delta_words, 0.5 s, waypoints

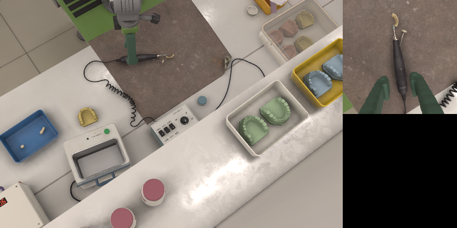R -66 1286 658, 0 100 0, 17 0 -99, 44. Camera 1356, 6 95 31, 100 -6 0

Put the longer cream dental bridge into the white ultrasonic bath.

R right 3 down 45 near 3
